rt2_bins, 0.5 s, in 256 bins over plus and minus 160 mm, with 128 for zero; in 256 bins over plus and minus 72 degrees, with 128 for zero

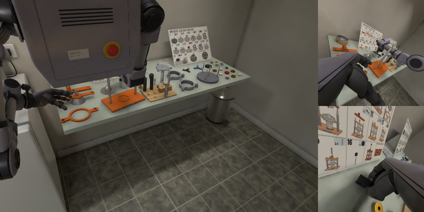R 558 -381 813, 0 1 -100, 50 -86 -1, 14, tips 15 31 124, 22 60 125, 5 60 125, -12 43 55, -28 40 51. L 226 74 951, -33 -84 -44, -94 34 6, 96, tips 15 12 123, 26 -105 124, 5 -106 125, -16 -106 122, -40 -102 103. Base. Camera -607 117 1479, 68 -44 -58, -51 -86 6

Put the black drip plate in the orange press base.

0 129 127 120 130 124 128 255 128 128 128 128 128 128 128 128 128 128 128 128 128 128 128 128 128 128 128 128 128 0 128 128 128 128 128 128 128 128 128 128 128 128 128 128 128 128 128 128
